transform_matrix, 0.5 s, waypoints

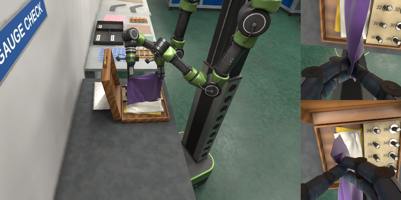R 454 -174 277, -1 0 -100, -35 -94 0, 0, tips 0 -16 143, 12 -4 145, -12 -4 145. L 290 -99 288, -14 6 -99, -35 -94 -1, 0, tips 0 5 146, 12 -4 147, -12 -7 148. Base. Camera 882 783 1015, -39 -64 -66, -88 46 7
right matrix: 0.936 -0.352 -0.009 0.454 -0.352 -0.936 0.004 -0.174 -0.010 -0.001 -1.000 0.277; gripper: 0.000; thumb: 0.000 -0.016 0.143; index: 0.012 -0.004 0.145; middle: -0.012 -0.004 0.145
left matrix: 0.927 -0.346 -0.142 0.290 -0.341 -0.938 0.064 -0.099 -0.155 -0.011 -0.988 0.288; gripper: 0.000; thumb: 0.000 0.005 0.146; index: 0.012 -0.004 0.147; middle: -0.012 -0.007 0.148
base: 0.000 0.000 0.000

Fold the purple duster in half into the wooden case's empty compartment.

right matrix: 0.936 -0.352 -0.006 0.454 -0.352 -0.936 0.003 -0.175 -0.007 -0.001 -1.000 0.270; thumb: 0.000 -0.001 0.137; index: 0.012 -0.016 0.138; middle: -0.012 -0.016 0.138
left matrix: 0.922 -0.350 -0.168 0.289 -0.345 -0.937 0.060 -0.103 -0.178 0.002 -0.984 0.287; gripper: 0.001; thumb: 0.000 -0.018 0.133; index: 0.012 0.013 0.138; middle: -0.012 0.013 0.138
